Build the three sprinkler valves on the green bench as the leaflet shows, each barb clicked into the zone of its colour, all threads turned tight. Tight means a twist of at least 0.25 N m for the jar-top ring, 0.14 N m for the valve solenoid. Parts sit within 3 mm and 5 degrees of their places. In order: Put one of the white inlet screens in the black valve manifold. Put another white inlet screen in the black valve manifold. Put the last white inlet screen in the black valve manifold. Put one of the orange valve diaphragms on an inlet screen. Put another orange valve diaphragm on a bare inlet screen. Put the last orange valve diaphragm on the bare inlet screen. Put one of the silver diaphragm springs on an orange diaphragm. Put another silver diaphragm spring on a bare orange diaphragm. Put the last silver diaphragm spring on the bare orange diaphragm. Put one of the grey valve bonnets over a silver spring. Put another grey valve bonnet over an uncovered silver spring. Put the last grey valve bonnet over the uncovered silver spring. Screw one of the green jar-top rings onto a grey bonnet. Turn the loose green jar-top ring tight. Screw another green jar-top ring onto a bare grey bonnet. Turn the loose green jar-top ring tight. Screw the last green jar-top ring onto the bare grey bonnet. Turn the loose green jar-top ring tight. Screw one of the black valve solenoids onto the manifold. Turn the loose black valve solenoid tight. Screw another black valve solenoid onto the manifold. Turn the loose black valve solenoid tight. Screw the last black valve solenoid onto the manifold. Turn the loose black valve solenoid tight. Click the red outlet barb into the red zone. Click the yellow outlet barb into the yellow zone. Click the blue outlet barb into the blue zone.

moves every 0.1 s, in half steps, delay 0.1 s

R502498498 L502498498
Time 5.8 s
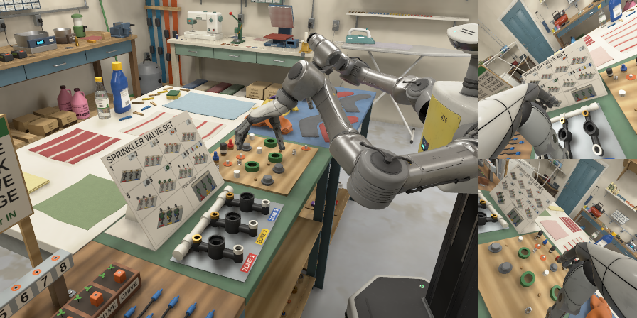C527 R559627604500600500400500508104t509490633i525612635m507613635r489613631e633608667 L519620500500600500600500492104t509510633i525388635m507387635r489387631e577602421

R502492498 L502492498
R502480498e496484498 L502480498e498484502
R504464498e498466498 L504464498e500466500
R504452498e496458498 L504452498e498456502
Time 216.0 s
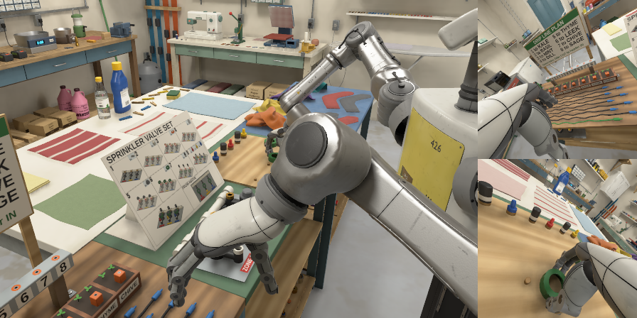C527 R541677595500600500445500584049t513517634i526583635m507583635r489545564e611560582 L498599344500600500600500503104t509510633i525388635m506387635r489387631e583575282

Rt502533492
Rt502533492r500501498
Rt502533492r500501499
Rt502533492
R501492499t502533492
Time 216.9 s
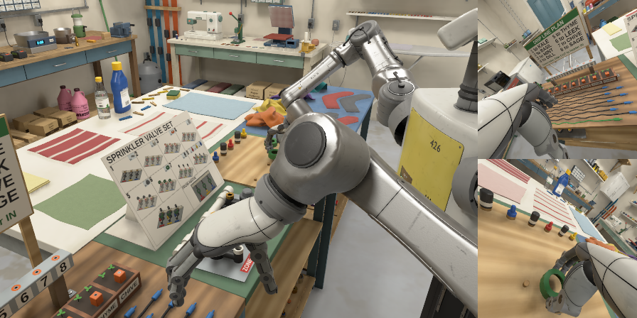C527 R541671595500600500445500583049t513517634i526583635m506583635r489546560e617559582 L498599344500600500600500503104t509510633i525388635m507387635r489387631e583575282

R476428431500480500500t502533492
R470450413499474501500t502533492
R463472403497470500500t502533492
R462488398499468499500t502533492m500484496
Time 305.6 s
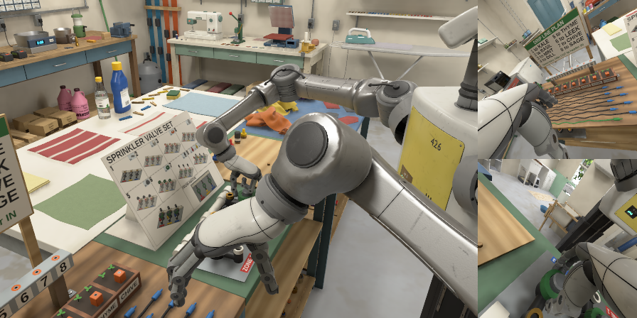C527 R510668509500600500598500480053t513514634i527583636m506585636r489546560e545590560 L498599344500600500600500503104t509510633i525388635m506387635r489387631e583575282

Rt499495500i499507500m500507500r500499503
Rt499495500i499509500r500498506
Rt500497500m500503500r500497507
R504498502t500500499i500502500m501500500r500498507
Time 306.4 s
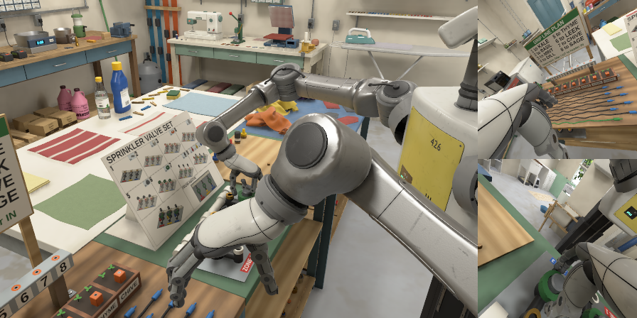C527 R510667509500600500598500480064t512510634i526591636m507591636r489543570e545589560 L498599344500600500600500503104t509510633i525388635m507387635r489387631e583575282

R501486501
hold
hold
R503498500t500502500i500499500m500498500
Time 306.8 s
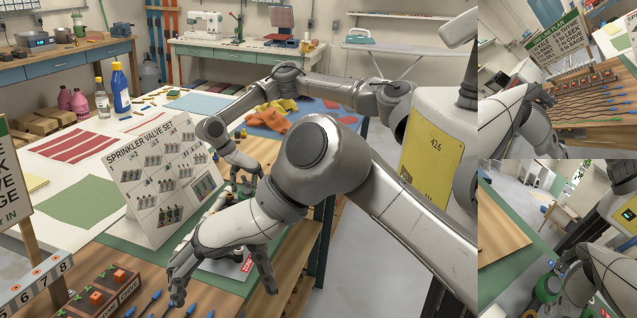C527 R510664509500600500598500480064t512511634i526591636m507591636r489543571e546588560 L498599344500600500600500503104t509510633i525388635m507387635r489387631e583575282

Rt501505500i500496500m500495500
Ri500496500m500495500
Rt501504500i500495500m500494500
Rt501504500i500495500m500494500
Rt501504500i500495500m500494500
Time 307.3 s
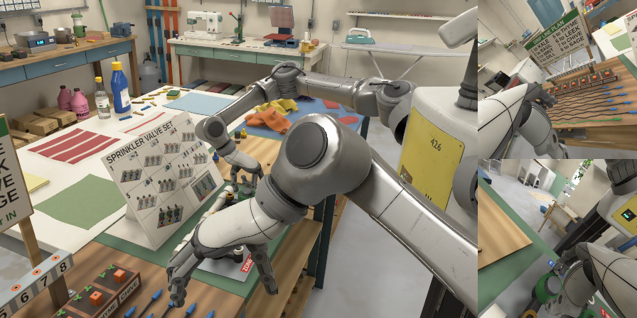C527 R510663509500600500598500480055t513515634i526587636m507586636r489543571e546588560 L498599344500600500600500503104t509510633i525388635m507387635r489387631e583575282

Rt501504500i500495500m500494500
Rt501504500i500494500m500494500
Rt501504500i500494500m500494500
Rt501504500i500494500m500494500
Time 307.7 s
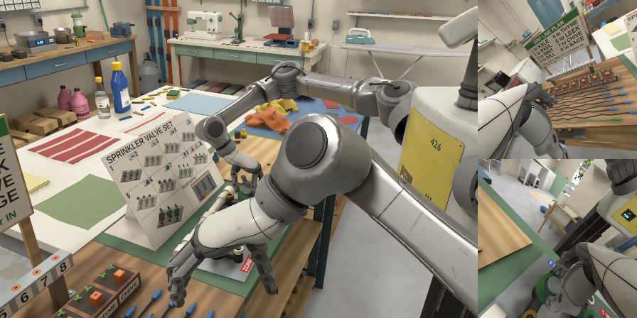C527 R510663509500600500598500480043t514520634i526580636m507578636r489543571e546588560 L498599344500600500600500503104t509510633i525388635m506387635r489387631e583575282

Rt501504501i500494500m500494500
Rt501504501i500494500m500494500
Rt501504500i500494500m500494500
Rt501506500i500494500m500497500
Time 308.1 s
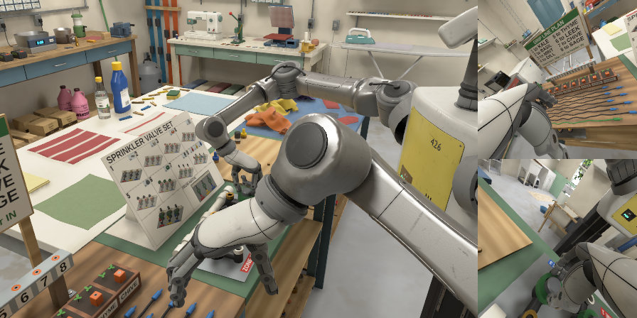C527 R510663509500600500598500480031t514525635i526573636m507571636r489543571e546588560 L498599344500600500600500503104t509510633i525388635m507387635r489387631e583575282

Rt500502499i500494499m500499499
Rt500503500i500498500m500497499
Rt501514497i499494498m499491497r500501499
Rt503525493i498489496m499486495r500500497
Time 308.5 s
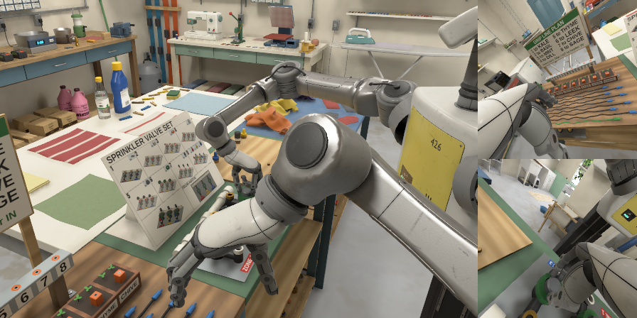C527 R510663509500600500598500480026t515526635i526569636m507569636r489543571e546588560 L498599344500600500600500503104t509510633i525388635m507387635r489387631e583575282

R501498501500496500500t502525493
R501498501500484500500t502525492i498488496m500486494r500500497
R501500499500476500500t502519495i498491497m500490496
R501500499500482500500t500506499i499497499m500496499r500500501
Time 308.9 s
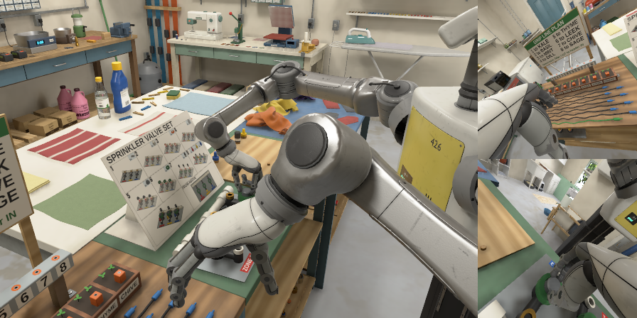C527 R510663509500600500599500488024t515528634i526568635m507568636r489543568e545588560 L498599344500600500600500503104t509510633i525388635m507387635r489387631e583575282

Rt500499500i500501500m499500500
Rt500499500m499501500
Rt500499500
Rt500499500i500501500m500501500
Rt500497500i500503500m500503500
Rt499494500i500509500m501509499r500500501
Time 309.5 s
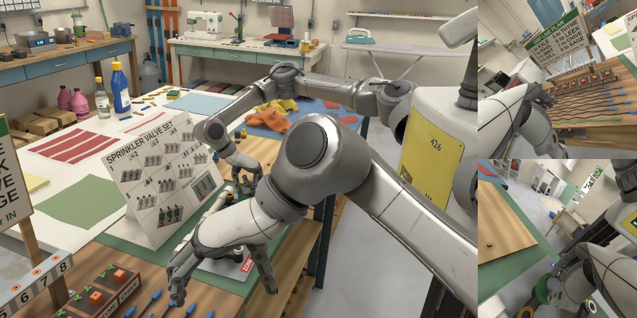C527 R510663509500600500600500493028t514525635i526570636m506570636r489543569e544588559 L498599344500600500600500503104t509510633i525388635m507387635r489387631e583575282

Rt499492500i500511500m500511499
Rt499491499i500512499m500512499r500500502
Rt499491500i500511500m500510500
Rt499491500i499509500m500509500
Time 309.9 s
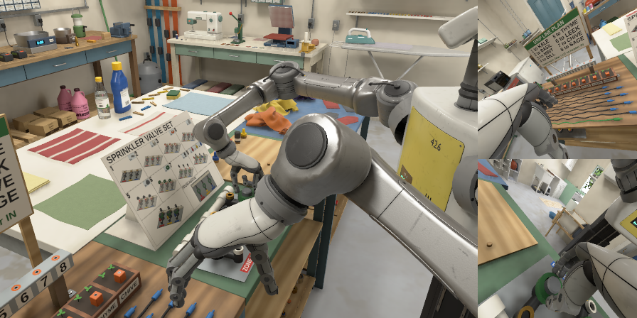C527 R510663509500600500600500493047t513518634i526581635m506582635r489543570e544588559 L498599344500600500600500503104t509510633i525388635m506387635r489387631e583575282

Rt499495500
Rt500499500
Ri500501500
hold
R501500501
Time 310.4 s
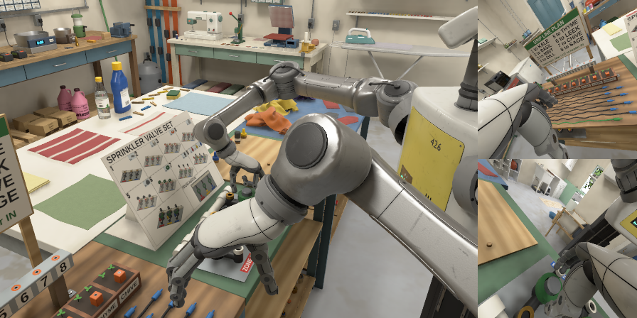C527 R510663509500600500600500493063t512511634i525590635m507590635r489543571e544588559 L498599344500600500600500503104t509510633i525388635m507387635r489387631e583575282

R501508501
R503518500
R503522500
R503520500
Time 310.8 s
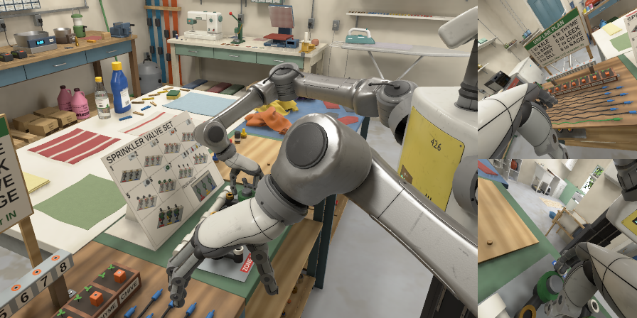C527 R510666509500600500600500493063t512511634i525590635m507590635r489543571e544589558 L498599344500600500600500503104t509510633i525388635m507387635r489387631e583575282

R503510500
hold
Rt500501500i500498500m500498500
Rt501504500i500495500m500495500
hold
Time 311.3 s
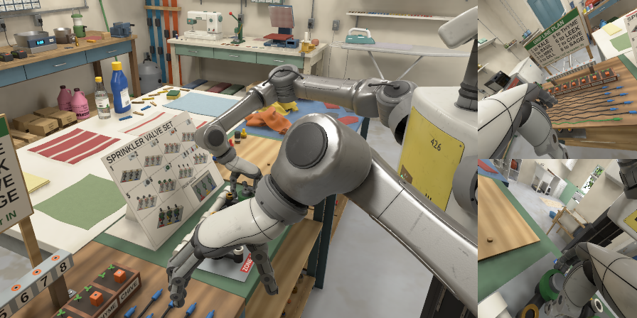C527 R510668509500600500600500493060t512512634i525588635m506589635r489543571e544590558 L498599344500600500600500503104t509510633i525388635m507387635r489387631e583575282

Rt501504500i500495500m500495500
Rt500499500i500495500m500495500
Ri500495500m500495500
Rt500501500i500499500m500499500
